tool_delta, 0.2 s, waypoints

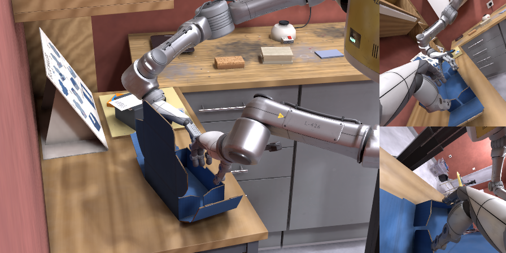R -41 835 1398, -3 90 -44, 98 -6 -19, 104, tips 9 -8 133, 25 112 135, 7 113 135, -11 113 132. L 47 759 1195, -15 95 27, 43 31 -85, 45, tips 14 -21 134, 25 -82 136, 6 -82 135, -11 -82 131. Base. Camera 911, 0 47 88, 100 1 0

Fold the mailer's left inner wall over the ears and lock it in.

R505498510503502499486t500502501i499498501m505497502r500500500 L499533497505502499505t499504500i499497500m500497500r500497500 B500500500
